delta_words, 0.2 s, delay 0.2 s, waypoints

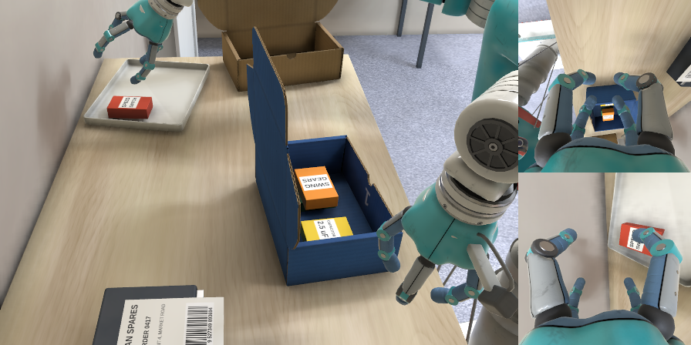R -255 443 935, -66 75 4, 50 48 -72, 96, tips 0 -55 123, 54 0 123, 0 55 123, -55 0 123. L 164 422 372, -13 98 17, -60 6 -79, 38, tips 0 26 123, 25 0 123, 0 -26 123, -26 0 123. Base. Camera 573, 0 61 79, 100 0 0

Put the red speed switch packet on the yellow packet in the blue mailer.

R left 25 down 44 away 4 cw 1 tipleft 1 open 1t500501500i500500500m500500500r500500500 L right 0 tipaway 0 open 1t500500500i500500500m500500500r500500500 B500500500
